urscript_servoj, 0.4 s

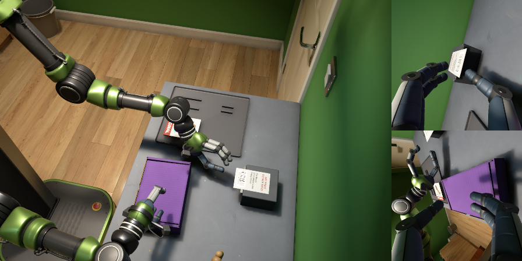R joints 8 17 79 87 -87 96, 609 -76 156, 14 73 -67, -13 -66 -74, 48, tips 0 -33 145, 12 32 146, -12 32 147. L joints 0 20 69 27 -61 -22, 767 121 103, 89 -39 -24, -32 -17 -93, 30, tips 0 24 145, 12 -23 146, -12 -24 146. Torso joints 681. Base. Camera 801 -461 1062, -13 58 -80, 98 22 0
servoj([0.1321, 0.2968, 1.3822, 1.5269, -1.5167, 1.6769]) # right
rq_move(158) # right
set_thumb([0.000, -0.033, 0.145]) # right
set_index([0.012, 0.032, 0.146]) # right
set_middle([-0.012, 0.032, 0.147]) # right
servoj([-0.0026, 0.3541, 1.2070, 0.4781, -1.0608, -0.3759]) # left
rq_move(194) # left
set_thumb([0.000, 0.024, 0.145]) # left
set_index([0.012, -0.023, 0.146]) # left
set_middle([-0.012, -0.024, 0.146]) # left
set_torso([0.681])
set_base([0.000, 0.000, 0.0000])

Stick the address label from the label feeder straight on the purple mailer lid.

servoj([0.1122, 0.3160, 1.3560, 1.5253, -1.4960, 1.6697]) # right
set_thumb([0.000, -0.034, 0.146]) # right
servoj([-0.0515, 0.4767, 0.9051, 0.4157, -0.7545, -0.5340]) # left
rq_move(216) # left
set_thumb([0.000, 0.021, 0.146]) # left
set_index([0.012, -0.020, 0.146]) # left
set_middle([-0.012, -0.020, 0.147]) # left
